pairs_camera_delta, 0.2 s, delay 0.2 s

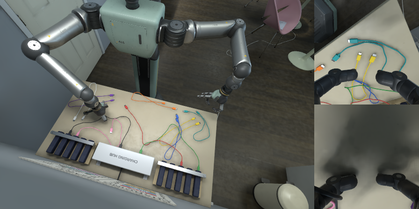R -375 72 1028, -2 38 92, -43 -84 34, 25, tips 0 -22 129, 23 98 133, 0 21 130, -23 98 133. L 349 17 944, -23 57 79, 59 73 -35, 24, tips 0 22 129, 23 -102 129, 0 -20 130, -23 -102 129. Base. Camera 966, 5 -46 -89

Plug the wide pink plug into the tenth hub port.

R: position x=+2 y=-18 z=-34 grip=-1 thumb thumb_x=+0 thumb_y=+0 thumb_z=+0 index index_x=+0 index_y=+4 index_z=-4 middle middle_x=+0 middle_y=+0 middle_z=+0 ring ring_x=+0 ring_y=+4 ring_z=-4 | L: position x=+0 y=+0 z=+0 grip=-1 thumb thumb_x=+0 thumb_y=+0 thumb_z=+0 index index_x=+0 index_y=+0 index_z=+0 middle middle_x=+0 middle_y=+0 middle_z=+0 ring ring_x=+0 ring_y=+0 ring_z=+0 | base forward=+0 left=+0 turn_left=+0.0
